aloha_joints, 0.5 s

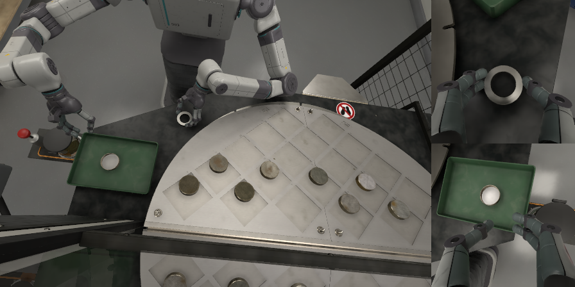R joints 72 59 -37 96 -105 89 -77, 656 -318 130, 38 19 -90, 23 -97 -10, 31, tips 0 -25 145, 12 23 146, -12 24 146. L joints 54 36 -47 127 -138 84 -71, 504 16 20, 48 -37 -80, -70 -71 -9, 61, tips 0 41 146, 12 -35 147, -12 -39 147. Torso joints 152. Camera 895 101 880, -32 7 -94, -10 99 11
[0.940, 0.628, -0.822, 2.225, -2.410, 1.473, -1.245, 0.48, 0.000, 0.041, 0.146, 0.012, -0.035, 0.147, -0.012, -0.039, 0.147, 1.254, 1.030, -0.649, 1.669, -1.836, 1.554, -1.336, 0.25, 0.000, -0.025, 0.145, 0.012, 0.023, 0.146, -0.012, 0.024, 0.146, 0.152]

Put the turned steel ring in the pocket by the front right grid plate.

[0.939, 0.629, -0.824, 2.220, -2.412, 1.471, -1.247, 0.06, 0.000, 0.009, 0.137, 0.012, -0.014, 0.141, -0.012, -0.014, 0.142, 1.009, 1.502, -0.476, 2.031, -1.660, 1.182, -1.307, 0.37, 0.000, -0.033, 0.145, 0.012, 0.032, 0.146, -0.012, 0.032, 0.146, 0.151]
